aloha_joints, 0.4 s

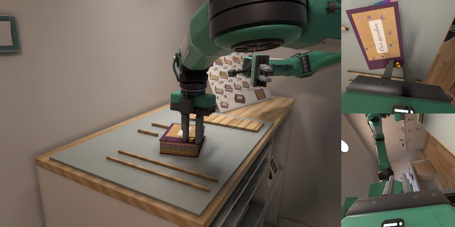R joints 63 35 -78 112 -26 52 6, 375 60 205, -58 81 0, 0 0 -100, 22. L joints 107 71 -121 122 87 -75 145, 463 365 64, 0 0 -100, -100 -9 0, 27. Torso joints 637. Base. Camera 94 936 335, 59 -76 -29, -79 -61 0
[1.872, 1.237, -2.104, 2.125, 1.520, -1.313, 2.532, 0.24, 1.094, 0.603, -1.357, 1.957, -0.452, 0.901, 0.100, 0.20, 0.637, 0.000, 0.000, 0.000]

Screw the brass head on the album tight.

[1.870, 1.236, -2.103, 2.125, 1.520, -1.315, 2.542, 0.11, 1.094, 0.603, -1.357, 1.957, -0.452, 0.900, 0.100, 0.20, 0.637, 0.000, 0.000, 0.000]
